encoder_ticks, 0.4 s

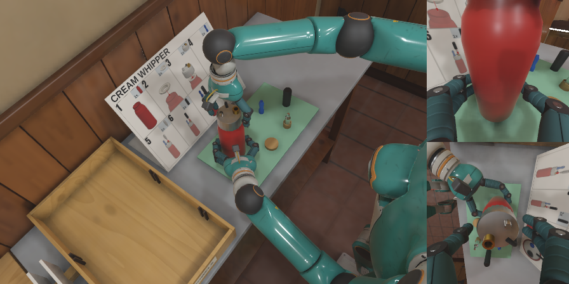R joints 98 16 -56 53 76 -101 48, 554 36 198, -1 0 -100, 99 11 0, 86, tips 0 -52 146, 12 50 147, -12 51 147. L joints 21 -3 -1 103 -141 52 -132, 551 38 66, 72 -61 -33, -65 -76 0, 69, tips 0 43 145, 12 -43 147, -12 -44 147. Torso joints 468. Base. Camera 187 417 892, 42 -35 -84, -77 -63 -12
3164,2230,1412,2655,2913,900,2599,86,0,-52,146,12,50,147,-12,51,147,2284,2010,2039,3215,444,2642,543,69,0,43,145,12,-43,147,-12,-44,147,468,0,0,2048

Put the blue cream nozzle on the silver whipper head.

3174,2233,1417,2655,2918,889,2596,72,0,-41,146,12,44,147,-12,43,147,2284,2009,2039,3215,443,2642,544,54,0,11,138,12,-17,142,-12,-18,143,468,0,0,2048
